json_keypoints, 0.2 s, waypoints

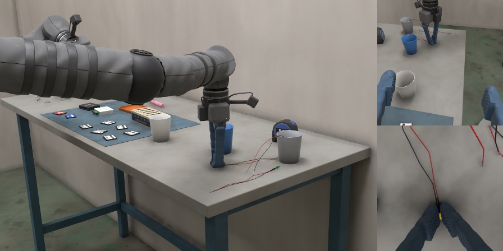R 660 -29 863, 0 0 -100, -25 -97 0, 2. L 457 341 1065, 35 -81 -46, -94 -32 -15, 124. Camera 141 -1103 1296, 37 89 -27, 92 -39 -4
{"right": {"points": [659.7, -29.6, 982.5, 662.7, -18.6, 862.5, 657.2, -40.3, 862.5]}, "left": {"points": [414.5, 438.7, 1120.8, 389.4, 317.9, 1054.7, 524.1, 364.2, 1075.7]}}

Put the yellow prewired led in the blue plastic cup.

{"right": {"points": [659.9, -29.3, 992.2, 662.7, -18.7, 872.3, 657.4, -39.7, 872.2]}, "left": {"points": [414.4, 438.8, 1120.7, 389.3, 318.0, 1054.6, 524.0, 364.3, 1075.7]}}
